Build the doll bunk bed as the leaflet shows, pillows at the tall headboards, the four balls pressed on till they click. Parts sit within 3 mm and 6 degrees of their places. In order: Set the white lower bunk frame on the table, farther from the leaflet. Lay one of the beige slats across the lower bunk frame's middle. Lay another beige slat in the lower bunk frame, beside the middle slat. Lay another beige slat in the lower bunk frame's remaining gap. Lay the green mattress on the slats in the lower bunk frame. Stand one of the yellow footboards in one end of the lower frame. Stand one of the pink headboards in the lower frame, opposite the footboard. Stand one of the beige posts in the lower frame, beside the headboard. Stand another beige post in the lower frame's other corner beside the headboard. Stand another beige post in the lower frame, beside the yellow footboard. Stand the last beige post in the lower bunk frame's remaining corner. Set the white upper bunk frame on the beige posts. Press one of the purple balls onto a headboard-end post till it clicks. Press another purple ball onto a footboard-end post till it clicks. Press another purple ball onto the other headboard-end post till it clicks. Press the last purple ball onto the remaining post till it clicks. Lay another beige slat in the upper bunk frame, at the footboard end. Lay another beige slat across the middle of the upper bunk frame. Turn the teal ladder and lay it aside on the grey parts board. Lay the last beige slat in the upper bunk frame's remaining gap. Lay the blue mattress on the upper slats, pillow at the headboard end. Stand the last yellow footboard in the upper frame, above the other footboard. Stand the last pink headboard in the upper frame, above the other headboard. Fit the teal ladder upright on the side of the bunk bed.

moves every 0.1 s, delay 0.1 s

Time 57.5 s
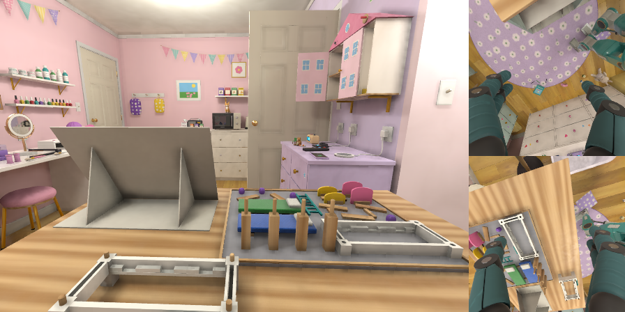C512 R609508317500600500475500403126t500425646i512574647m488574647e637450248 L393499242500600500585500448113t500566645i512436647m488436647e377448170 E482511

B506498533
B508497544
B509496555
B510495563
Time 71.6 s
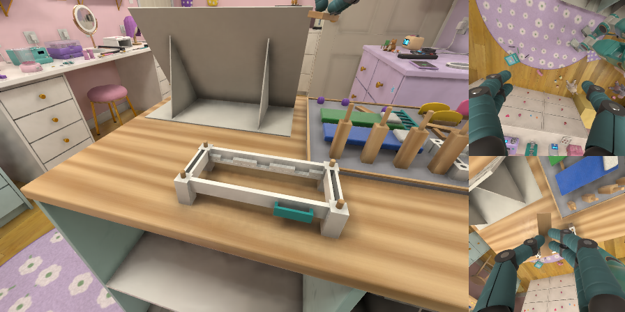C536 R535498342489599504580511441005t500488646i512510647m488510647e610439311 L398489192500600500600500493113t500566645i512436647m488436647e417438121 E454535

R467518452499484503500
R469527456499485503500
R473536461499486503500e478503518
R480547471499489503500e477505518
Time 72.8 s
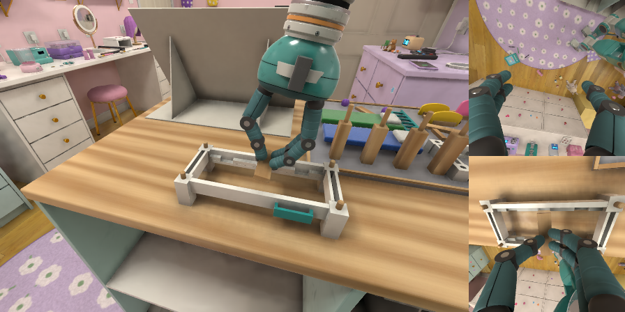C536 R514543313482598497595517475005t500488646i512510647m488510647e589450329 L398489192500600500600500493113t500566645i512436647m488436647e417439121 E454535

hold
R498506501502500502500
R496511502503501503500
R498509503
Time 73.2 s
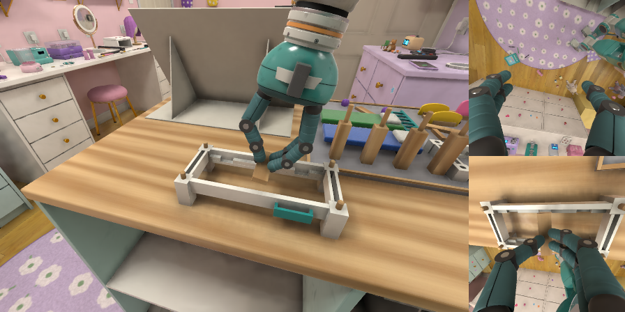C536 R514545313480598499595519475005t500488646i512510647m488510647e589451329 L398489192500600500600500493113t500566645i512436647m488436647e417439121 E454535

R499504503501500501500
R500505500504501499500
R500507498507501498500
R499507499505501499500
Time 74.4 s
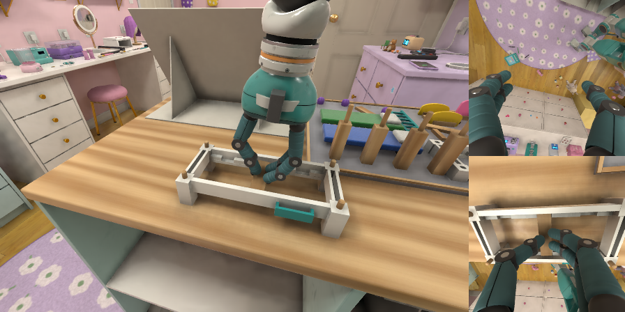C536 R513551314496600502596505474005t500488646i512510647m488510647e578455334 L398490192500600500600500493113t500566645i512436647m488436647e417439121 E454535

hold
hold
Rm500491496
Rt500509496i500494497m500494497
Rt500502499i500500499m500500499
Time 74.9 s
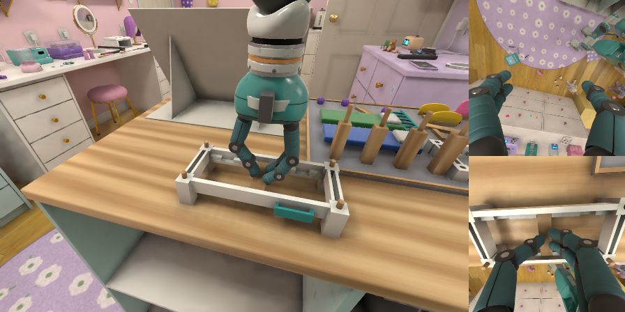C536 R512551314500600501596500474005t500488646i512510647m488510647e574456335 L398490192500600500600500493113t500566645i512436647m488436647e417439121 E454535

Rt500497500i500504500m500504500
Rt500496500i500505500m500505500
hold
Ri500502500m500502500
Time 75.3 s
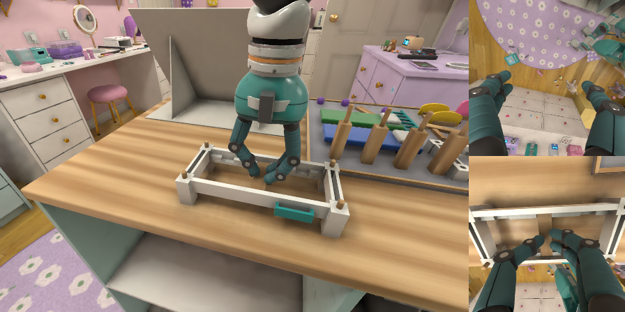C536 R512551314500600501596500474009t500486645i512513646m488513647e574456335 L398490192500600500600500493113t500566645i512436647m488436647e417439121 E454535

hold
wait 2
R500487500
R500474500
R500469500
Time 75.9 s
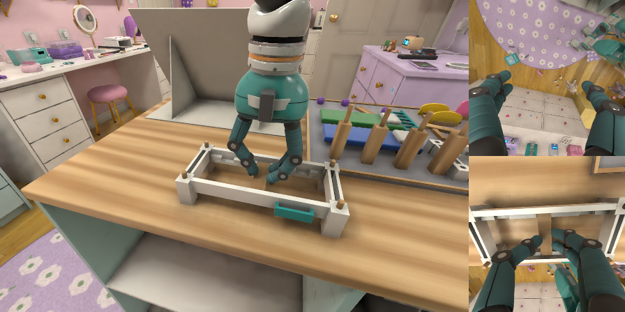C536 R512549314500600501596500474013t500484646i512515646m488515647e574455335 L398490192500600500600500493113t500566645i512436647m488436647e417439121 E454535

R500473499
R500484499
R501494500
R500499500
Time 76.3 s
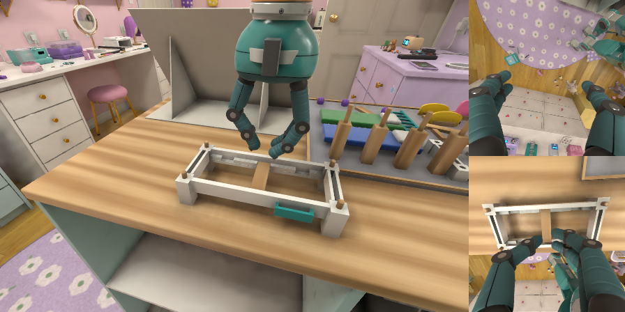C536 R512538314500600501596500473013t500484646i512515646m488515647e578450333 L398490192500600500600500493113t500566645i512436647m488436647e417439121 E454535

hold
B499500499
B491496490
B478491475
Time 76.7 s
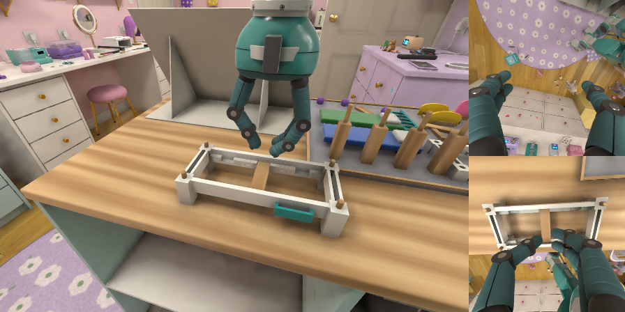C536 R512538314500600501596500473013t500484646i512515646m488515647e578450333 L398490192500600500600500493113t500566645i512436647m488436647e417439120 E454535

B466486462
B463485459
B469487466
B484493482
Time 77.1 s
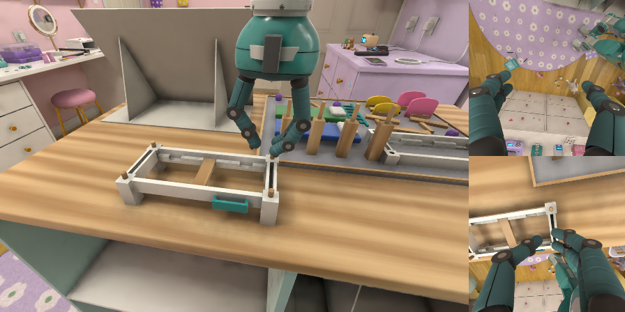C536 R512538314500600501596501473013t500484646i512515646m488515647e573450335 L398489192500600500600500493113t500566645i512436647m488436647e415439120 E454535

B493495491
B491490488
B483483479
B478480475
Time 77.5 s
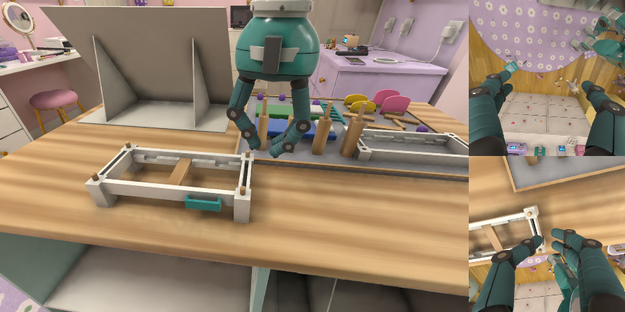C536 R513538314501600501596499473013t500484646i512515646m488515647e577450333 L398490193501600500600499493113t500566645i512436647m488436647e418438120 E454535

B481482479
B489490488
hold
hold
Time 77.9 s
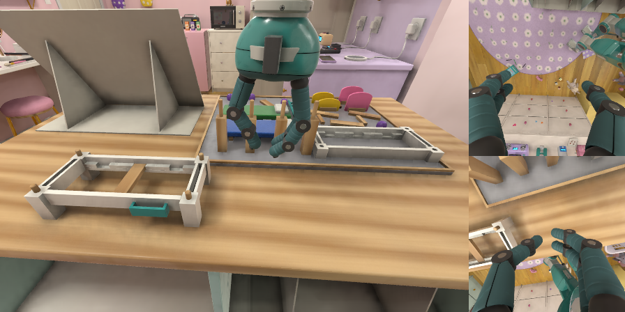C536 R512538314500600501596501474013t500484646i512515646m488515647e577450333 L398489192499600500600501493113t500566645i512436647m488436647e416439120 E454535

hold
hold
hold
hold
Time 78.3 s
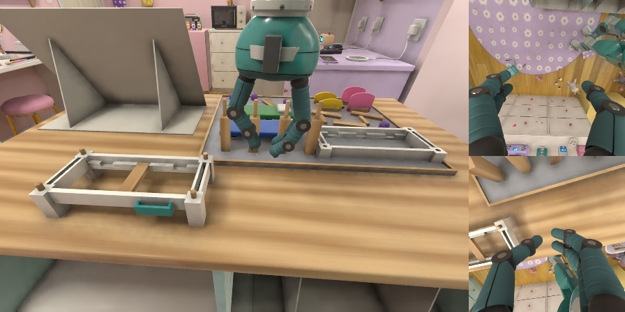C536 R512538314500600501596500473013t500484646i512515646m488515647e578450333 L398489192500600500600500493113t500566645i512436647m488436647e417439121 E454535

hold
hold
hold
R503489502500503500500
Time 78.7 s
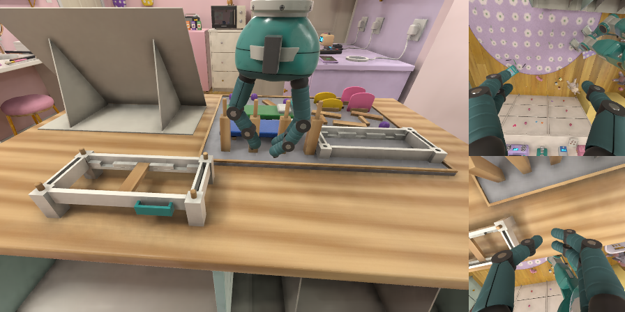C536 R512538314500600501596500473013t500484646i512515646m488515647e578450333 L398490192500600500600500493113t500566645i512436647m488436647e417439121 E454535

R507478506500506500500
R518474517500513500500
R530476527500520500500
R537484534500525500500
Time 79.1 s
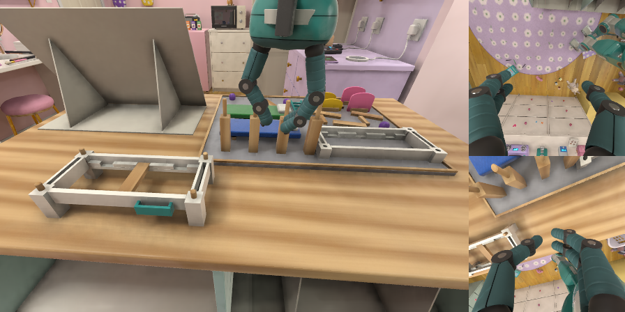C536 R516531317500600501593500464013t500484646i512515646m488515647e585446330 L398490192500600500600500493113t500566645i512436647m488436647e417439121 E454535

R540493537500526500500
R540498538500527500500
R540500538500527500500
R540500538500527500500
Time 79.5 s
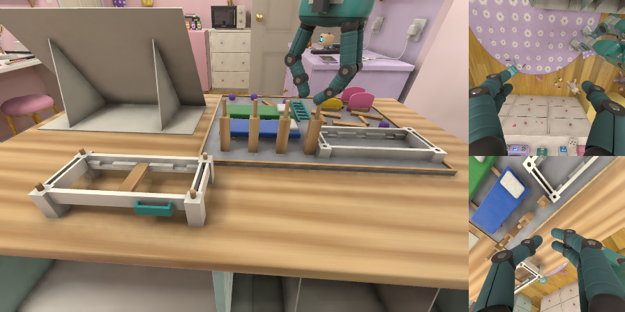C536 R535526335500600501569501428013t500484646i512515646m488515647e603443319 L398490192500600500600500493113t500566645i512436647m488436647e417439121 E454535

R541500539500527499500
R541501539500527499500
R540504538500527500500
R540507538501526500500
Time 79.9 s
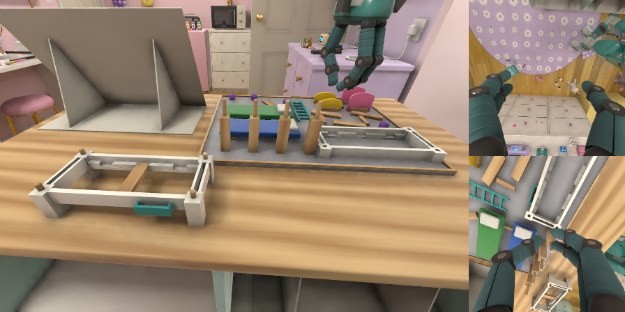C536 R553527351501600501535500406013t500484646i512515646m488515647e610442312 L398490192500600500600500493113t500566645i512436647m488436647e417439121 E454535

R540511538501526499500
R538518536500525500500
R535526534500524500500
R529535528501521499500
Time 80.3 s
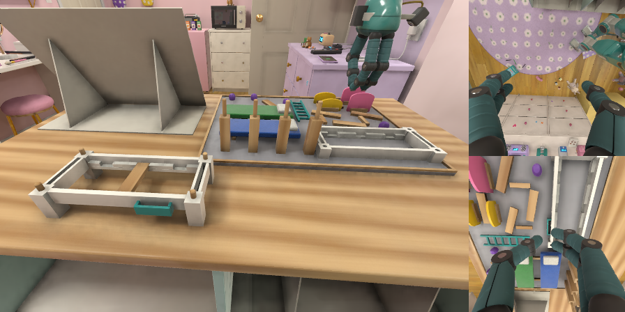C536 R571533367502600500496500400013t500484646i512515646m488515647e611442312 L398490192500600500600500493113t500566645i512436647m488436647e417439121 E454535

R521542521501517499500
R512539512501511500500
R505530505501506500500
R502516501
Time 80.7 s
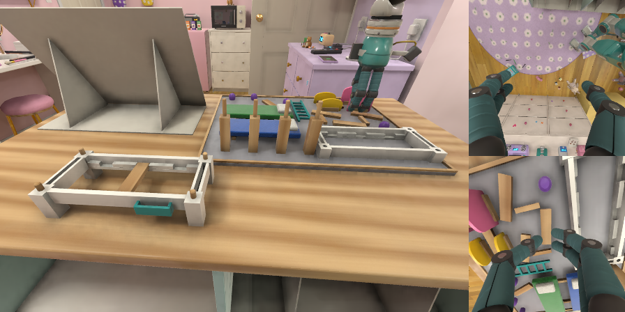C536 R579549374502600500475501403013t500484646i512515646m488515647e606447318 L398490192500600500600500493113t500566645i512436647m488436647e417439121 E454535

hold
R499500500500500500500
R499500500
R499501500
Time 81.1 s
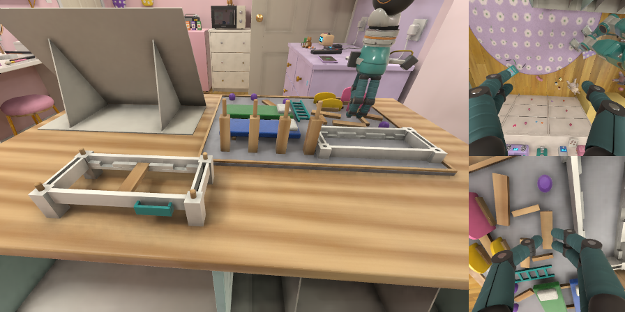C536 R579552374502600500474501404013t500484646i512515646m488515647e604449320 L398490192500600500600500493113t500566645i512436647m488436647e417439121 E454535

R500506499499500500500
R500512498
R500513498
R499511499
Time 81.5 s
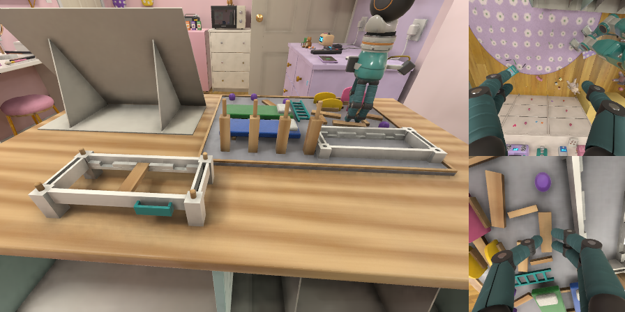C536 R579555374502600499474500404013t500484646i512515646m488515647e603450321 L398490192500600500600500493113t500566645i512436647m488436647e417439121 E454535

R500507500
hold
R500500500
hold
Rt500504500i500496500m500496500
Rt500505500m500495500
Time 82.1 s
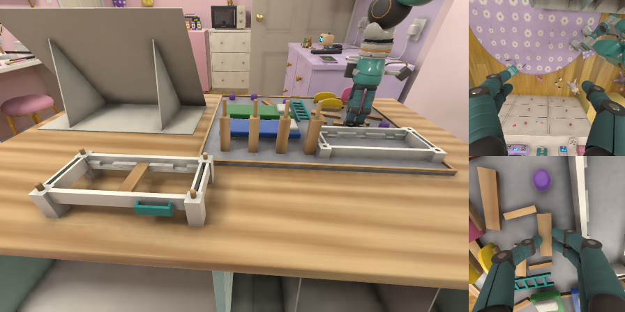C536 R579557374502600500474500404013t500484645i512515646m488515647e602451322 L398490192500600500600500493113t500566645i512436647m488436647e417439121 E454535

Rt500505500i500495500m500495500
Rt500505500i500495500m500494500
Rt500505500i500495500m500494500
Rt500502499i500499499m500498499
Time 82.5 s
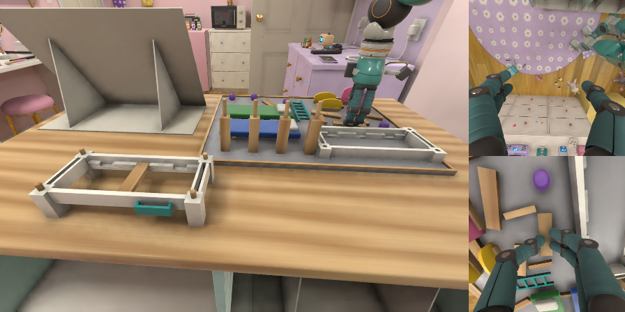C536 R579557374502600500474500404005t500489646i512511647m488511647e603451322 L398490192500600500600500493113t500566645i512436647m488436647e417439121 E454535

Rt500506497i500496498m500495498
Rt500510495i500492496m500492496
Rt500513494i500490496m500490496
R500499500
R500489500
R498474499499498500500m500490495
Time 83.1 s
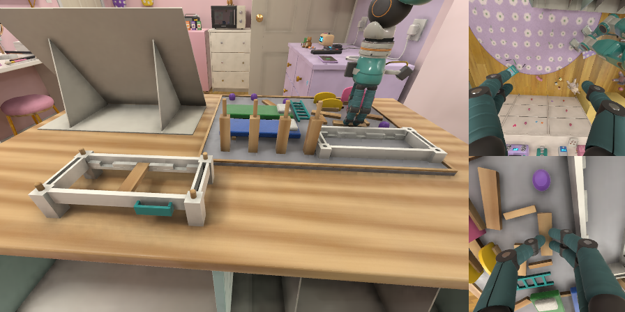C536 R579557373502600499474500404005t500489646i512511647m488510647e603451322 L398490192500600500600500493113t500566645i512436647m488436647e417439121 E454535

R491458494499493500500
R484450489499488501500
R476453484498486501500
R473464482498485501500
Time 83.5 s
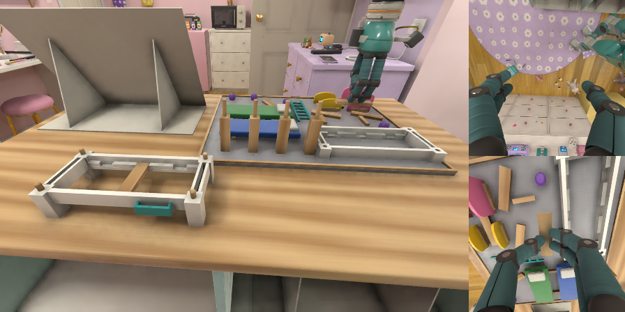C536 R574538371501600499486499401005t500489646i512511647m488511647e607445316 L398489192500600500600500493113t500566645i512436647m488436647e417439121 E454535

R481480489498490500500
hold
R499500500
R500500500500500501500
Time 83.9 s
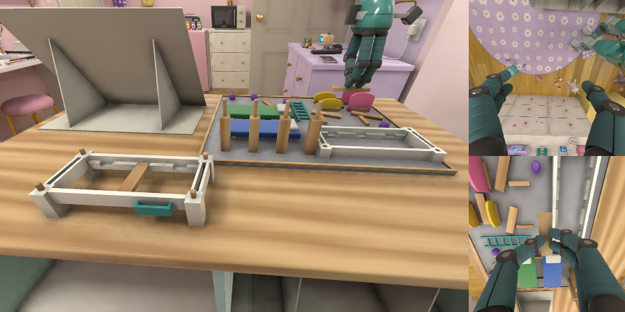C536 R567531367502600497497497400005t500489646i512511647m488511647e609443314 L398490192500600500600500493113t500566645i512436647m488436647e417439121 E454535

hold
hold
R484493490499492500500
R468486479498484501500
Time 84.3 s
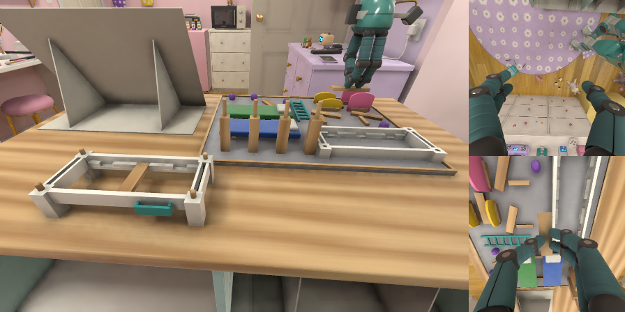C536 R567531366501600497498497400005t500489646i512511647m488511647e609443314 L398490192500600500600500493113t500566645i512436647m488436647e417439121 E454535

R457485473497479501500
R454488471497478500500
R451491470497476500500
R452495470496476500500
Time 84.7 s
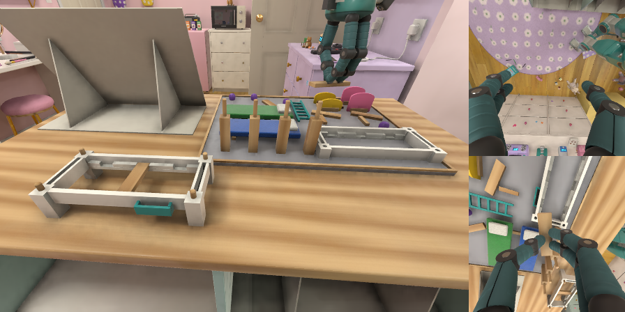C536 R547525355502600493529493405005t500489646i512511647m488511647e606444317 L398490192500600500600500493113t500566645i512436647m488436647e417439121 E454535

R451497470496477500500e473505521
R451499470496477500500e468504521
R451499469497476500500
R451501469496476499500
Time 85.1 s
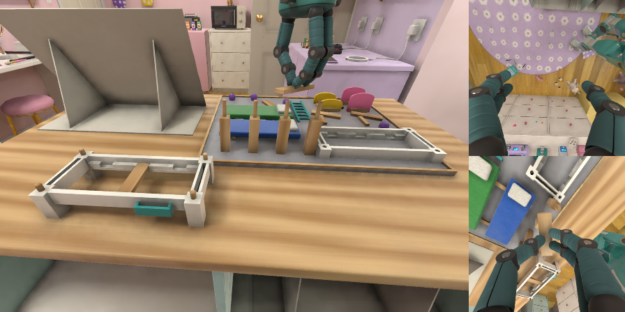C536 R526524342505599489561488421005t500489646i512511647m488511647e594446325 L398490192500600500600500493113t500566645i512436647m488436647e417439121 E454535

R451499470497476499500
R451500470497477499500
R451502469497477499500
R451504470497477498500e441508509
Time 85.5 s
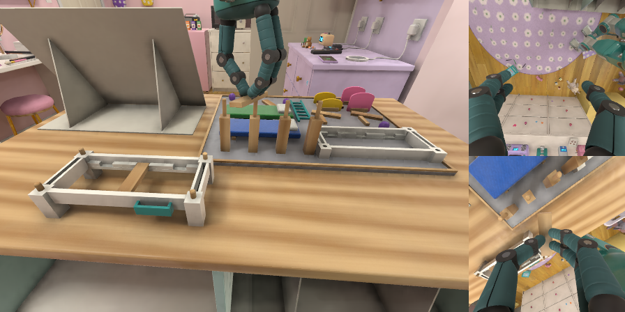C536 R505524328512598487584483448005t500489646i512511647m488511647e574450334 L398489192500600500600500493113t500566645i512436647m488436647e417439121 E454535

R451508470498477498500e438508504
R454515471498477498500
R459527474498480498500
R467536480498483499500
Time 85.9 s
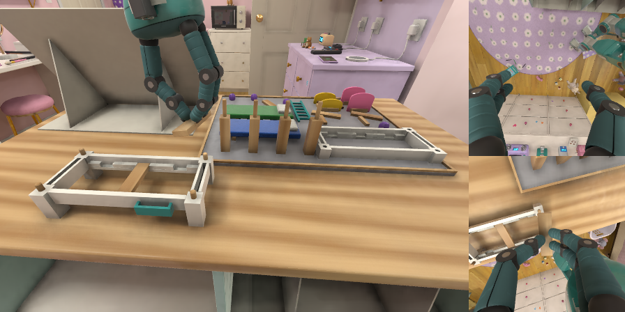C536 R484529316519597489596479481005t500489646i512511647m488511647e548455336 L398490192500600500600500493113t500566645i512436647m488436647e417439121 E454535

R481535488499489500500
R493528496500495500500
R498516499
hold
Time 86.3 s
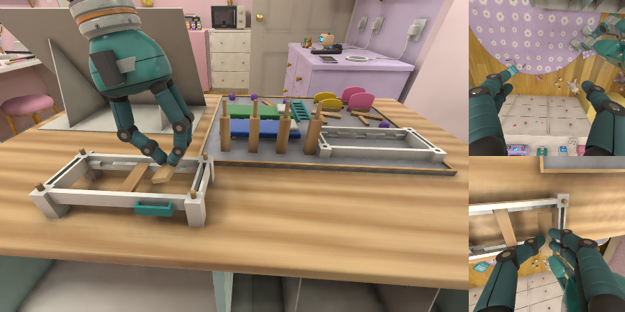C536 R477543311523597490597477494005t500489646i512511647m488511647e534464334 L398490192500600500600500493113t500566645i512436647m488436647e417439121 E454535

hold
R500500500500499500500
hold
hold
